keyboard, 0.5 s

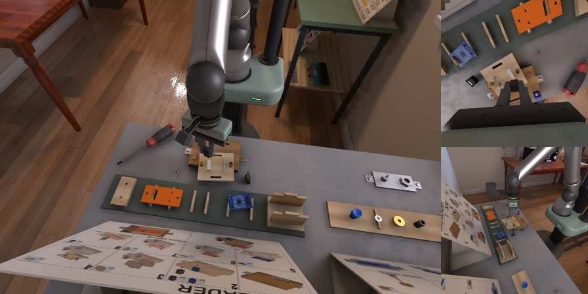R -19 520 373, 0 100 0, -91 0 42, 17. Camera 1359, 2 80 59, 100 -3 0

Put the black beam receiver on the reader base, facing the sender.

> a35 f24 w8 q14 x17
